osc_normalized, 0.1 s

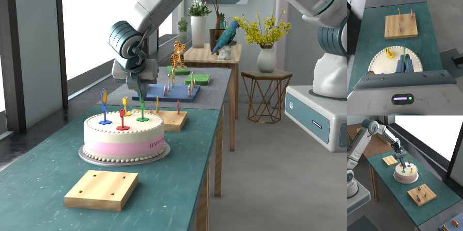R 590 -71 166, -17 -69 -71, -97 23 0, 2. Camera 596 1168 429, -7 -96 -26, -100 7 0

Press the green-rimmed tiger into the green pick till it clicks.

[0.000, 0.001, -0.025, 0.000, -0.007, -0.007, 1.00]
